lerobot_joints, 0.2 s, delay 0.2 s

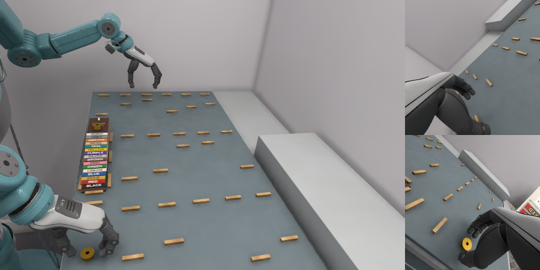R joints 36 67 -83 131 0 -66 89, 334 -260 35, 1 0 -100, 100 -6 1, 39, tips 15 20 124, 24 73 125, 7 74 125. L joints 12 31 2 107 29 -77 8, 483 359 103, 0 -1 -100, -100 0 0, 66, tips 15 -7 124, 21 -87 126, 4 -87 125. Torso joints 363. Base. Camera 413 -629 512, 26 81 -52, 97 -24 10
{"right_j1.pos": 35.6, "right_j2.pos": 66.7, "right_j3.pos": -82.5, "right_j4.pos": 131.1, "right_j5.pos": 0.1, "right_j6.pos": -66.3, "right_j7.pos": 89.4, "right_grip.pos": 40, "right_thumb_x.pos": 15.3, "right_thumb_y.pos": 19.8, "right_thumb_z.pos": 124.1, "right_index_x.pos": 23.8, "right_index_y.pos": 73.4, "right_index_z.pos": 125.3, "right_middle_x.pos": 6.7, "right_middle_y.pos": 73.9, "right_middle_z.pos": 125.0, "left_j1.pos": 12.4, "left_j2.pos": 30.8, "left_j3.pos": 1.8, "left_j4.pos": 107.5, "left_j5.pos": 28.5, "left_j6.pos": -76.5, "left_j7.pos": 7.8, "left_grip.pos": 68, "left_thumb_x.pos": 15.1, "left_thumb_y.pos": -6.5, "left_thumb_z.pos": 124.3, "left_index_x.pos": 21.0, "left_index_y.pos": -87.2, "left_index_z.pos": 125.6, "left_middle_x.pos": 4.3, "left_middle_y.pos": -87.0, "left_middle_z.pos": 125.5, "t1.pos": 362.5, "forward.pos": 0.0, "left.pos": 0.0, "turn_left.pos": 0.0}

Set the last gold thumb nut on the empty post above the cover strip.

{"right_j1.pos": 34.8, "right_j2.pos": 66.0, "right_j3.pos": -82.7, "right_j4.pos": 129.5, "right_j5.pos": -1.0, "right_j6.pos": -65.4, "right_j7.pos": 90.0, "right_grip.pos": 37, "right_thumb_x.pos": 15.3, "right_thumb_y.pos": 22.8, "right_thumb_z.pos": 124.1, "right_index_x.pos": 23.8, "right_index_y.pos": 71.4, "right_index_z.pos": 125.3, "right_middle_x.pos": 6.7, "right_middle_y.pos": 71.9, "right_middle_z.pos": 125.0, "left_j1.pos": 12.4, "left_j2.pos": 30.8, "left_j3.pos": 1.8, "left_j4.pos": 107.5, "left_j5.pos": 28.5, "left_j6.pos": -76.5, "left_j7.pos": 7.8, "left_grip.pos": 68, "left_thumb_x.pos": 14.9, "left_thumb_y.pos": -6.5, "left_thumb_z.pos": 124.2, "left_index_x.pos": 20.9, "left_index_y.pos": -87.4, "left_index_z.pos": 125.6, "left_middle_x.pos": 4.4, "left_middle_y.pos": -86.8, "left_middle_z.pos": 125.5, "t1.pos": 362.5, "forward.pos": 0.1, "left.pos": -0.1, "turn_left.pos": 0.0}
